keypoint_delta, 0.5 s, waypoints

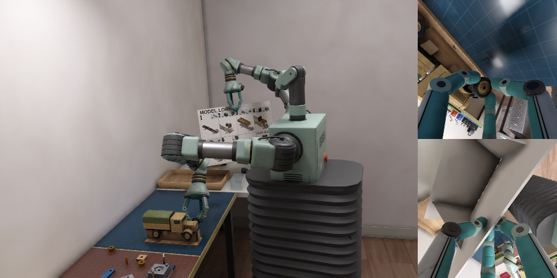R 117 310 1994, 8 97 -25, 28 -26 -93, 0, tips 0 -8 146, 5 5 146, -5 5 146. L -97 652 1381, -10 81 -58, 31 58 75, 24, tips 0 15 142, 22 -7 146, -20 -6 145. Base. Camera 704, -2 23 97, 100 8 0

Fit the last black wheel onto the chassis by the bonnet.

R500498499493507526507493476t500523484i473483476m526483477 L502532492467461452484468481t500499500i487502495m513502495 B500500500
